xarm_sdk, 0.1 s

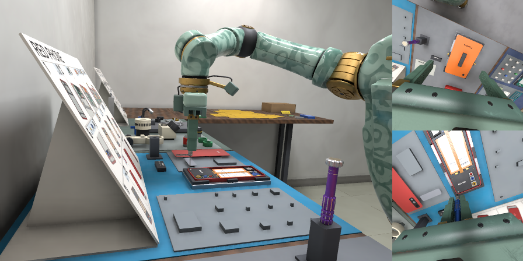R 558 -306 76, 0 -1 -100, 32 95 -1, 13. L 535 224 234, 0 0 -100, 0 100 0, 110. Base. Camera 807 268 221, -40 -90 -18, -91 40 5
right.set_servo_cartesian([558.2, -306.2, 75.9, -179.5, 0.0, 161.5])
right.set_gripper_position(103)
left.set_servo_cartesian([535.1, 224.1, 234.0, 180.0, -0.1, -179.9])
left.set_gripper_position(850)
base.move(0.0, 0.0, 0.0)

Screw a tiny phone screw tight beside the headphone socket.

right.set_servo_cartesian([558.5, -304.9, 81.2, -179.9, -0.1, 161.3])
right.set_gripper_position(3)
left.set_servo_cartesian([535.2, 224.3, 234.0, 180.0, -0.1, -179.9])
